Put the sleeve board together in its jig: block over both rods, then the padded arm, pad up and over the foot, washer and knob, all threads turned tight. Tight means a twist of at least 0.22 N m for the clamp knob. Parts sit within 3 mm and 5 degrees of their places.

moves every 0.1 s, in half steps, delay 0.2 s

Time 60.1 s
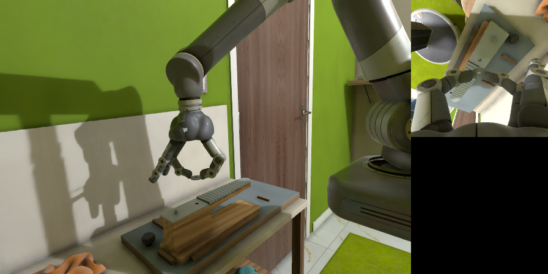C510 R486554398501600501405500530022t500475658i530610669m500520660r470608670e571436390

R464524464
R476524477
R490520488
R497514497
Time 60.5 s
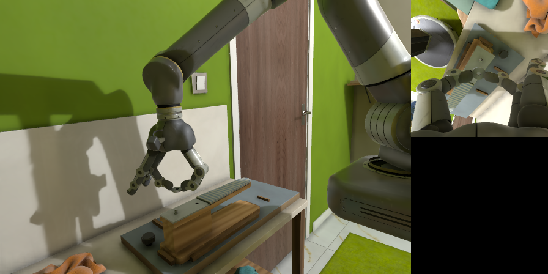C510 R477559389500600501405500530022t500475658i530610669m500520660r470608670e562440387

hold
R502506501
hold
hold
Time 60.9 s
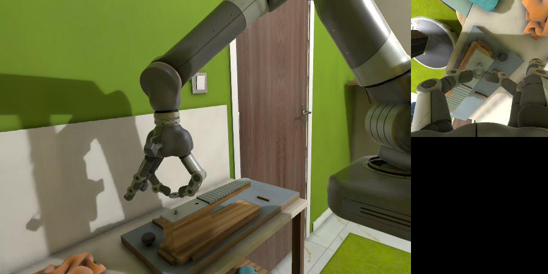C510 R477560389500600501405500530022t500475658i530610669m500520660r470608670e562441387

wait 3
R499508502
R499512502
R500514500
R500512500
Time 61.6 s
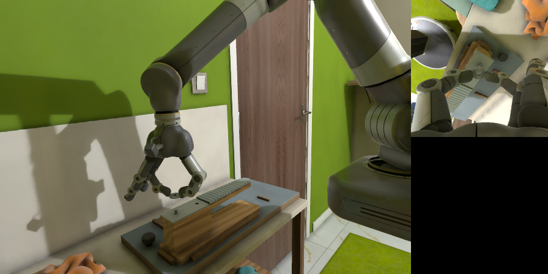C510 R477561389500600501405500530022t500475658i530610669m500520660r470608670e561441387

R500512500
R500512500
R500512500
R500512500
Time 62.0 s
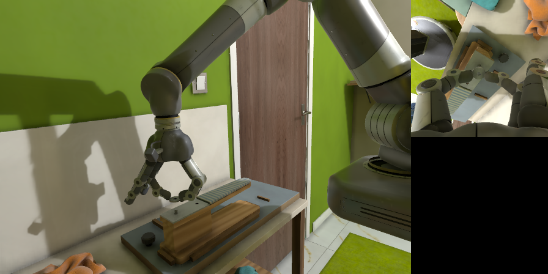C510 R477564389500600500405500530022t500475658i530610669m500520660r470608670e560442387

R502514501
R502514501
R500512500
R500512500
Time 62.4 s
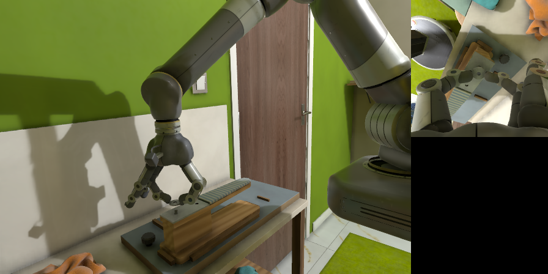C510 R477566389500600501405500530022t500475658i530610669m500520660r470608670e559443387

R500512500
R500512500
R500512500
R500512500
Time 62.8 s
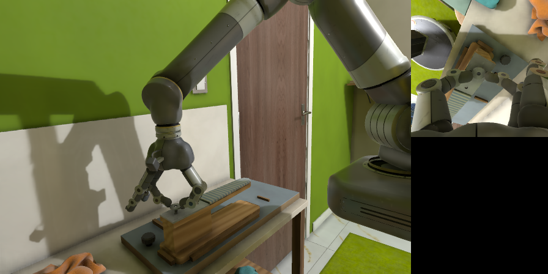C510 R477568389500600501405500530022t500475658i530610669m500520660r470608670e558443387

R500512500
R500512500
R500512500
R500512500
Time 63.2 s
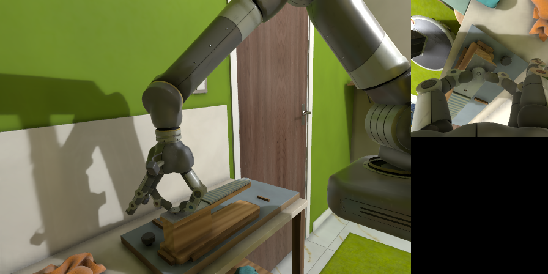C510 R477570389500600501405500530022t500475658i530610669m500520660r470608670e556444387

R502512501
R502512501
R500502500
hold
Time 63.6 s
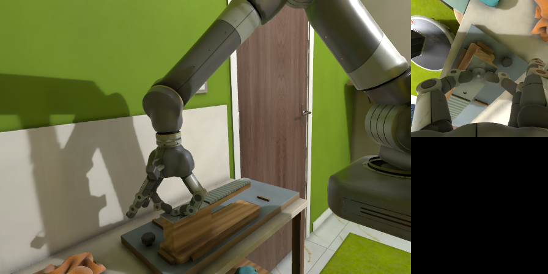C510 R477572389500600500405500530022t500475657i530610669m500520660r470608670e556445387

R500502500
hold
hold
hold
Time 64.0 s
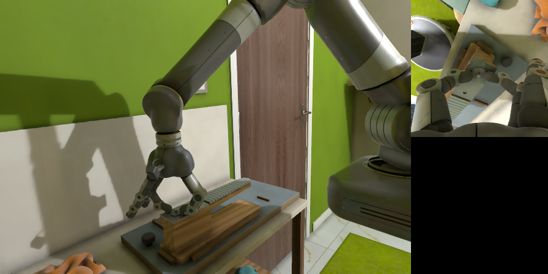C510 R477572389500600501405500530022t500475658i530610669m500520660r470608670e556445387

Rm500496499r500499500
R500500500t500501500m500499500
R500498500t500499500m500501500r500501500
R500496500t500497500m500503500
R502490501t500496500m500504500
R502484501t500493500i500506495m500509500r500506495
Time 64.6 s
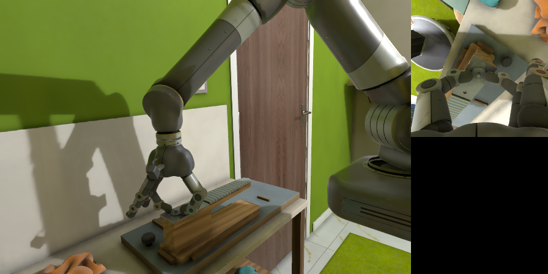C510 R477571389500600501405500530023t500474658i530610669m500520660r470609670e556444387

R500476500i500507495r500508494
R500472500i500505496r500510493
R500476500i500512490r500510492
R500484500m500501500r500507494
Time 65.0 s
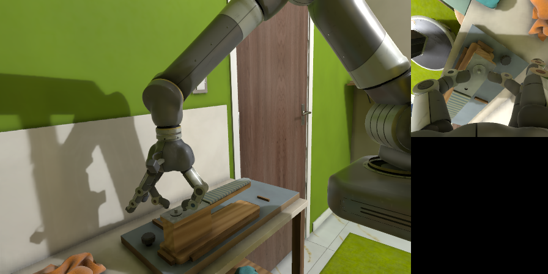C510 R477567389500600501405500530037t500468657i530613667m500529660r470615665e559443387

R500494500
Ri500508493r500505496
Ri500505496
Ri500504496
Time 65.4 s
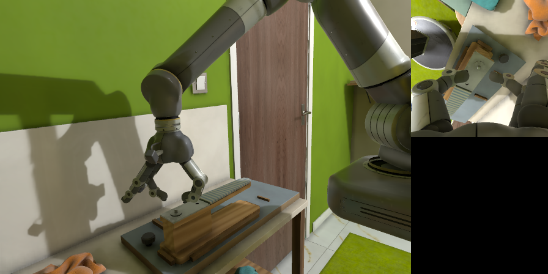C510 R477563389500600500405500530040t500467657i530621660m500530660r470622659e560442387

Rt500500501
Rt500494508i500501499m500507507
Rt500475518m500526517
Rt500458519m500546518
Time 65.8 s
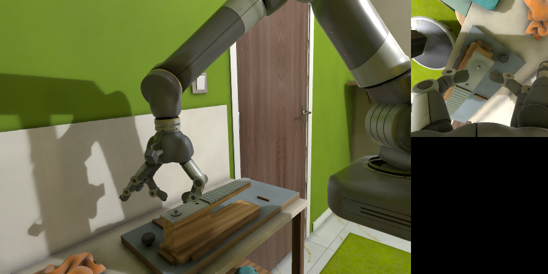C510 R477564389500600501405500530040t500466658i530624657m500530660r470625657e560442387

Rt500453511m500550509
Rm500533501
Rt500483498m500515498
Rt500490497
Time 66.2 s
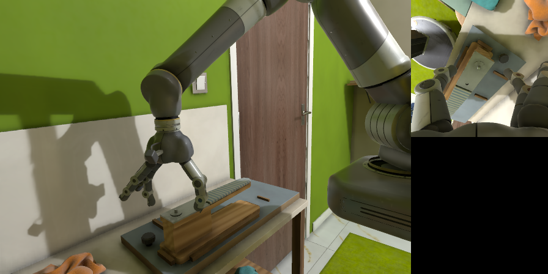C510 R477564389500600501405500530137t500422679i530625657m500582679r470625657e560442387

Rt500494498
hold
R500500500500498500500t500503500m500495500
R495492502500494500500t500512500m500488500
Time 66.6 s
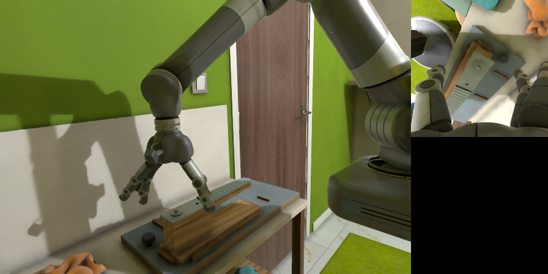C510 R477564389500600501405500530152t500409676i530625657m500590678r470625657e560442387

R487486506500486500500t500512500m500488500
R478488509500468500500t500510500m500489500
R469494510500450500500t500507500m500489500
R464502512500438500500t500507500m500489500
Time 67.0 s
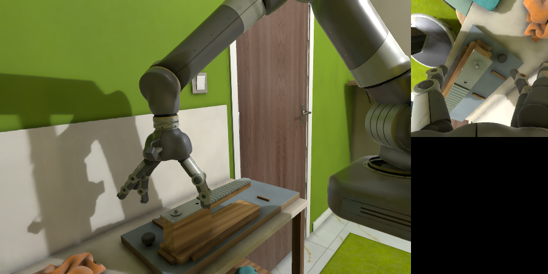C510 R475561390500600501402500522135t500419676i530625657m500577678r470625657e559442388

R461508514500434500500t500506499m500489500
R463516514500432500500t500507499m500489500
R466520513500430500500t500507499m500488500
R466526511500430500500t500508500m500488500
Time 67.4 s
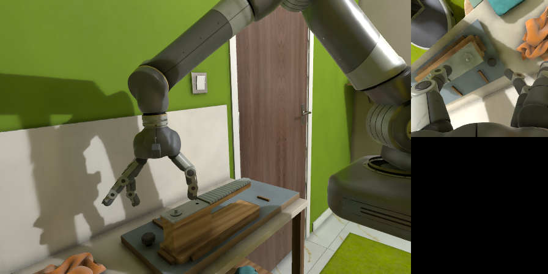C510 R467562392500600500403500475114t500427676i530625657m500564678r470625657e553447393

R471530511500430500500t500509500m500488500
R475536510500430500500t500509500m500488500
R478536509499430502500t500509500m500488500
R483540507499430502500t500510500m500490500
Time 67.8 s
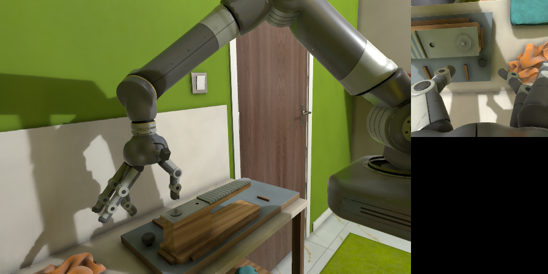C510 R459568395500600500435501424087t500437676i530625657m500548678r470625657e546454399

R485540505500432500500t500510500m500495500
R490540503500436500500t500510500m500497500
R495538502500444500500t500511500m500498500
R497534501499454502500t500512500
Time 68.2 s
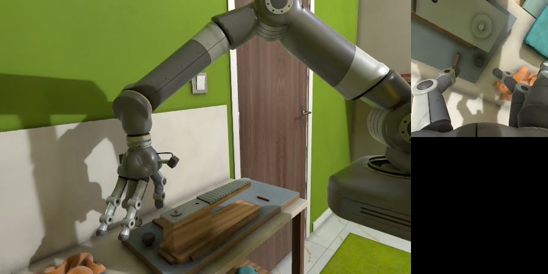C510 R456576396501600500476500403069t500447676i530625657m500539678r470625657e541460404

R497528501499466502500t500502500i500499501m500494499r500499501
R500522500500480500500t500508498i500495504m500484496r500496504
R500516500500490500500t500502500i500499500m500498500r500499500
R500512500t500504500i500501499m500506501r500501499
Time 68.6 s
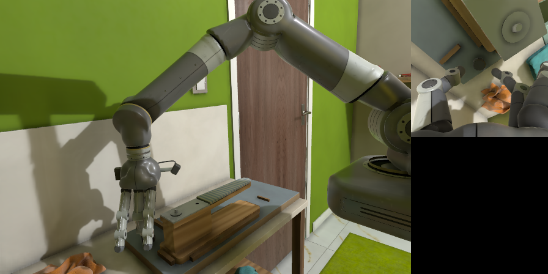C510 R455583396500600500509500400052t500456676i530623658m500532677r470624658e539463407

Rm500509502
Rr500505496
R500502500
Rr500502498
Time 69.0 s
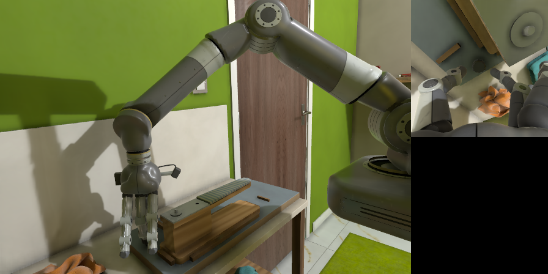C510 R455584396500600500511500401053t500460676i530624657m500536678r470622659e539464407

hold
Rt500503500m500498500
R500508500t500504499i500499501m500493498r500498502
R500518500t500503500i500501500m500498500r500499500
R502530501t500505499i500498502m500492498r500498502
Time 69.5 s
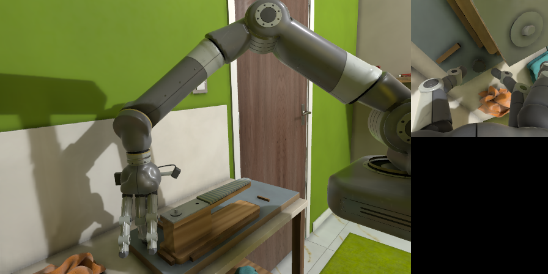C510 R455584396500600500510500401051t500461676i530624657m500536678r470625657e538464407

R502536501t500500501i500500499m500502501r500501499
R500530500
R501520498i500504497
R501510498i500503497r500502498
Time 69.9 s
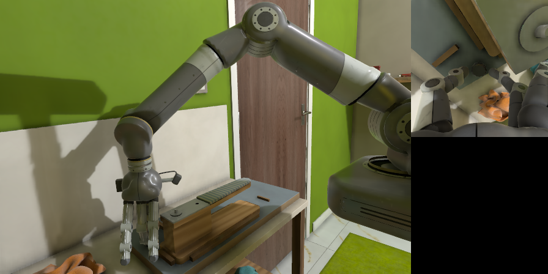C510 R455590397500600500510500401044t500464676i530621660m500532677r470624657e536467407

Ri500504496
R500502500i500502499
hold
Rt500505500m500496500r500502498
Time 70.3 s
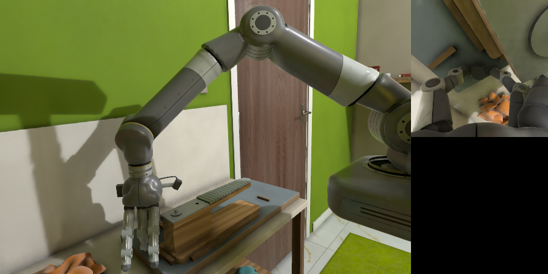C510 R455592396500600500510500401048t500463676i530624657m500534678r470622659e536467407

Rt500508500m500493500
Rt500507498i500499501m500491498r500501499
Rt500503500i500501499m500497500r500503497
Rt500505500m500496500
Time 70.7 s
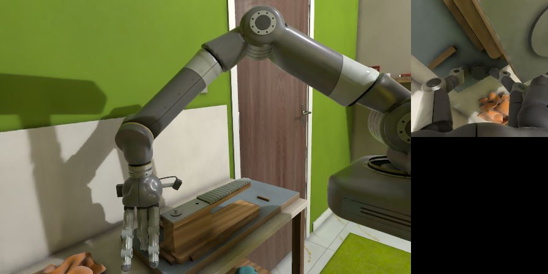C510 R455592396500600500510500401036t500469676i530624658m500528678r470621660e536467407

Rt500503499i500501499m500495499r500503497
Rt500512496i500498502m500481494r500499500
Rt500520493i500494505m500470488r500496503
Rt500522492i500491507m500468486r500494505
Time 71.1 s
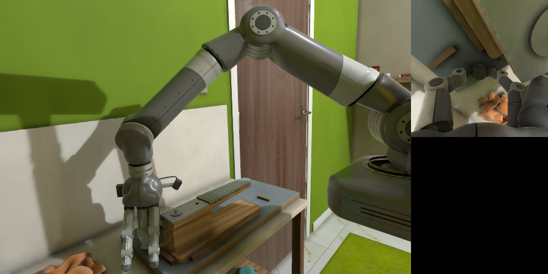C510 R455592396500600500510500401031t500471675i530623659m500526677r470620661e536467407

Rt500523492i500491507m500467486r500495504
Rt500522492i500492506r500496503
Ri500492505m500468486r500496502
Rt500521493i500492505m500469487r500497502
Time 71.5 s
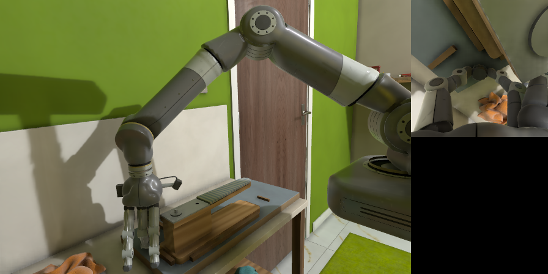C510 R455592396500600500510500401029t500473675i530612668m500525677r470611668e536467407

R500500500t500520493i500493504r500498501
R500488500i500493504r500495503
R502474501
R504452499i500495503m500470488r500496502
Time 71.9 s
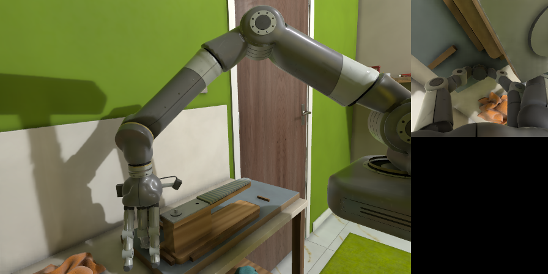C510 R455591396500600500510500401029t500473675i530604672m500525677r470607671e536467407

R507434498i500496502r500497502
R512416496500498500500r500497502
R519410494500492500500t500519493r500497501
R524414492501468498500i500498500r500499500
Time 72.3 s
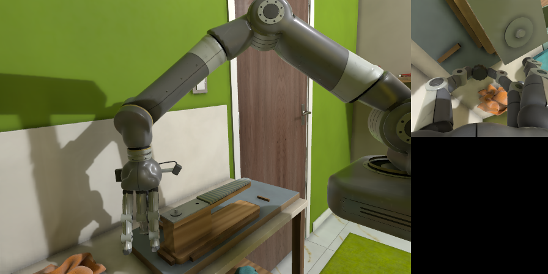C510 R457577396500600500511500401029t500473675i530598675m500525677r470603673e542459406

R527424490501444498500r500499500
R531432490501434498500i500498501r500497501
R538438488500432500500
R543446486500434500500r500496502
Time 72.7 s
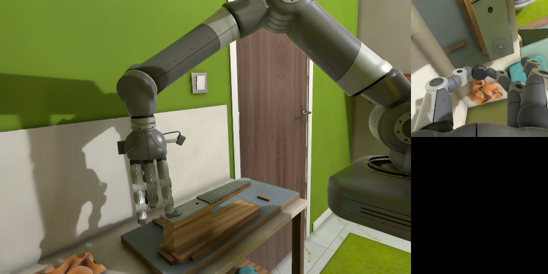C510 R463559394500600500545500411029t500472675i530596676m500525677r470599674e552450406

R546456485501438498500
R545472482501446498500
R542490483499454497500
R532510488499462497500
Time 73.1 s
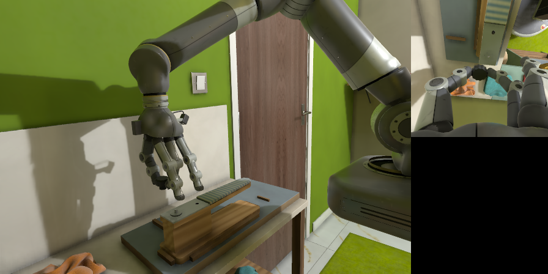C510 R472549390499600501581501441029t500472675i530595676m500525677r470596676e563443406

R521524495500472500500e510494497
R510524497500484500500e502498494
R505518498
R503512499
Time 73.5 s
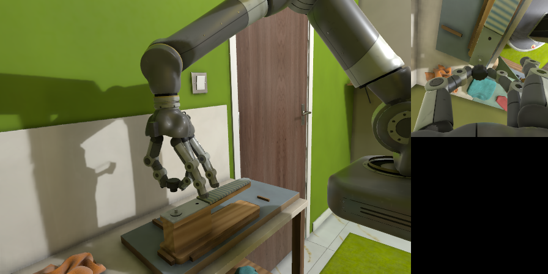C510 R478552388499600500592501460029t500472675i530595676m500525677r470596676e565441406

R500506500
R500504500
hold
hold
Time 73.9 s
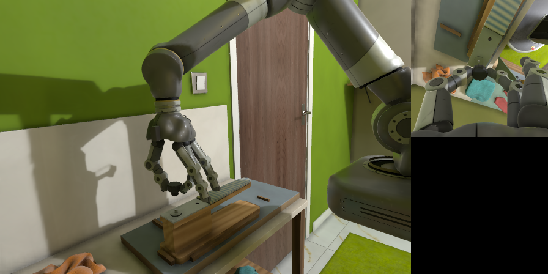C510 R478553388500600500592500460029t500472675i530595676m500525677r470596676e565442406

R500502500500498500500
hold
hold
R500506500
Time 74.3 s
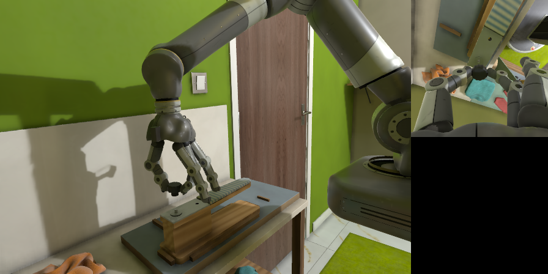C510 R478553388500600500592500461029t500472675i530595676m500525677r470596676e565442406

R500514500
R497522501
R497528501
R499530502
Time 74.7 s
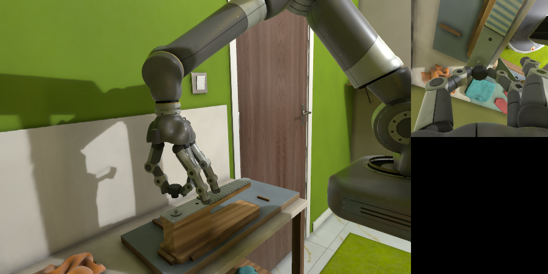C510 R477557388500600500592500461029t500472675i530595676m500525677r470596676e564443407

R499528502
R499522502
R500518500
R502514501
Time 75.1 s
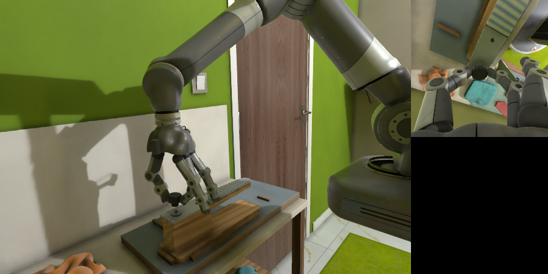C510 R477561389500600500592500461029t500472675i530595676m500525677r470596676e561445408

R502512501
R500508500
R500508500
hold
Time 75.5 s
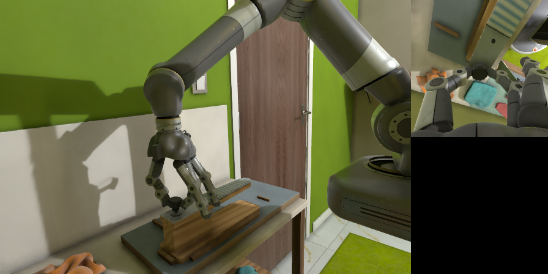C510 R477564389500600500592500461029t500473675i530595676m500525677r470596676e560445408

R500506500
hold
hold
R500504500500510500500
R500504500500524500500
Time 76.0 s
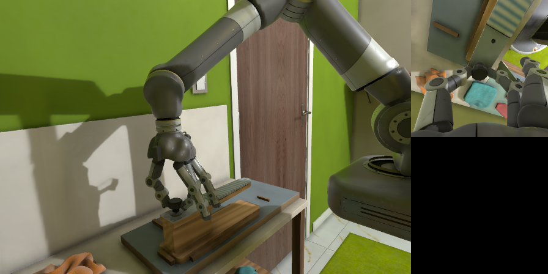C510 R477564389500600500592500461029t500472675i530595676m500525677r470596676e560446408

R500504500500542500500
R500504500501560503500
R502504501501580503500
R502504501500596500500
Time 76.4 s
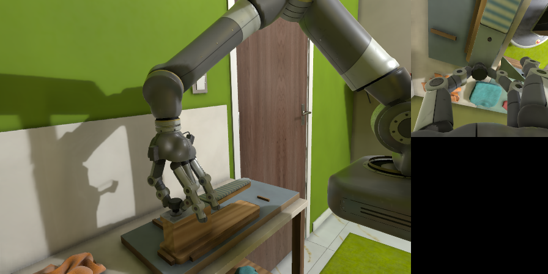C510 R477564389501600500580499441029t500472675i530595676m500525677r470596676e560445406

R502504501500602500500
R502504501502602501500
R502504501502602501500
R502504501500604500500
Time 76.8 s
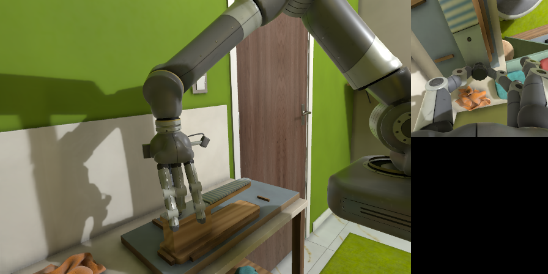C510 R477564388500600500521500402029t500472675i530595676m500525677r470596676e560444401

R502504501500602500500
R502504501500602500500
R504504501501602498500
R504504499501602498500
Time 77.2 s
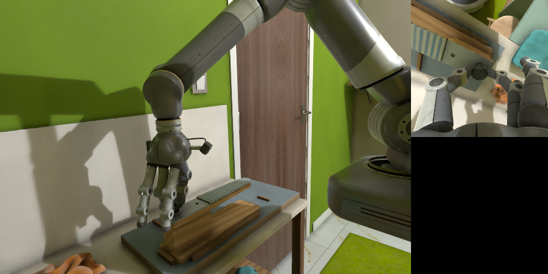C510 R477564388500600499446499416029t500472675i530595676m500525677r470596676e560443396

R504504499503602499500
R504504499503602499500
R503504499500602500500
R503504499498602499500
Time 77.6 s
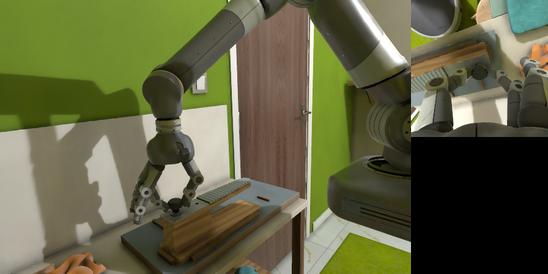C510 R477564388500600500402500478029t500472675i530595676m500525677r470596676e560442391

R503504499499602497500
R503504499501602498500
R503504499501602498500e501498468
R503504499500602500500
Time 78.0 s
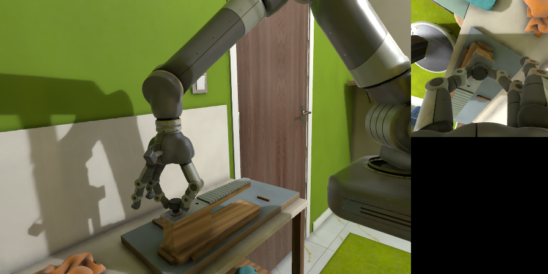C510 R477564388500600500415500553029t500472675i530595676m500525677r470596676e560442386

R503504499500602500500
R503504499498602499500
R501504498498602499500
R501504498498602499500
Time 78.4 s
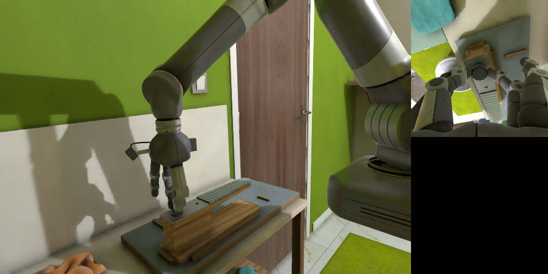C510 R477564389499600500477499597029t500472675i530595676m500525677r470596676e560442381

R501504498498602499500
R501504498500602500500
R501504498500602500500
R501504498498602499500
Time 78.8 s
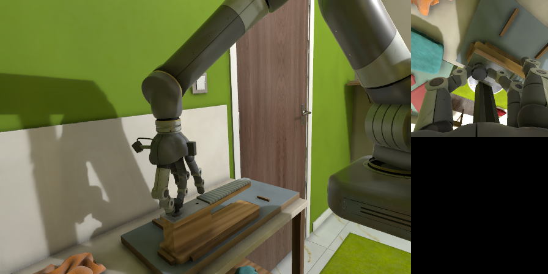C510 R477564389500600500561500579029t500472675i530595676m500525677r470596676e559443375

R500504500498602499500
R500504500500602500500
R500504500500602500500
R500504500499598502500e503508463
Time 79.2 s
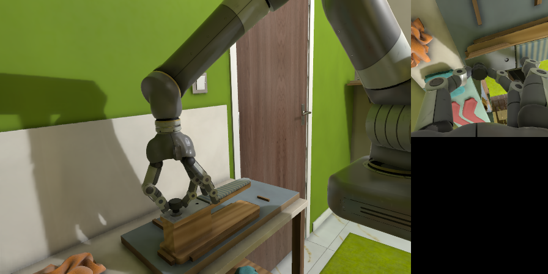C510 R477564389500600500597500523029t500472675i530595676m500525677r470596676e558444369

R500504500501580503500e502512454
R500504500502558501500e499516451
R500504500500532500500
hold
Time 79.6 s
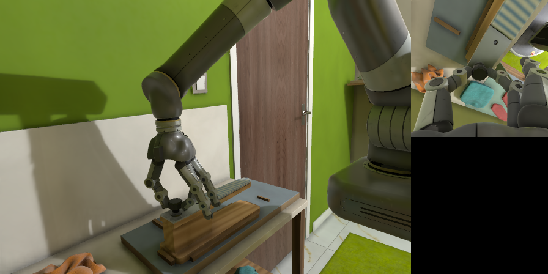C510 R477564389500600500591500458029t500472675i530595676m500525677r470596676e558447360

hold
Rt500515495m500477492r500499500e503500492
R500504500502496501500t500505499m500492498
R500504500502490501500t500499500m500501500r500501500e503502491
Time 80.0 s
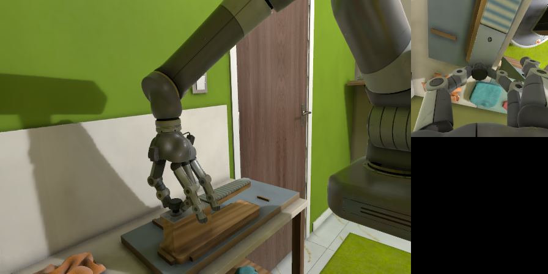C510 R477564389500600500587500450029t500472675i530595676m500525677r470596676e558448358

R500504500500480500500t500498500m500502500r500501500
R500504500500458500500t500497500m500503500e504494508
R500504500499436502500t500497500m500503500
R500502500499416502500
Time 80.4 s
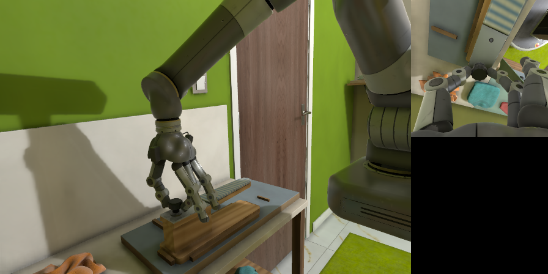C510 R477565389500600500592500460034t500470676i530595676m500527677r470596676e557448358

R500502500500400500500t500498500i500512493m500502500r500512493
R500502500500394500500t500498500i500517491m500502501r500520488
R500502500500394500500i500520487r500520487
R500500500500394500500i500515489m500502500r500516489
